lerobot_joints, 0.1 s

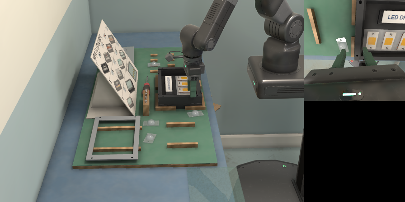R joints -34 41 104 -1 34 28, 438 179 94, 1 0 -100, 12 -99 0, 45. Torso joints 526. Base. Camera 557 1758 932, 2 -87 -49, -100 -1 -3
{"j1.pos": -34.4, "j2.pos": 41.3, "j3.pos": 104.0, "j4.pos": -0.6, "j5.pos": 34.4, "j6.pos": 28.1, "grip.pos": 41, "t1.pos": 525.5, "forward.pos": 0.0, "left.pos": 0.0, "turn_left.pos": 0.0}

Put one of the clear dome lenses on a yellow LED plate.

{"j1.pos": -38.8, "j2.pos": 42.4, "j3.pos": 103.0, "j4.pos": -0.7, "j5.pos": 34.5, "j6.pos": 28.5, "grip.pos": 41, "t1.pos": 525.5, "forward.pos": 0.0, "left.pos": 0.2, "turn_left.pos": 0.0}
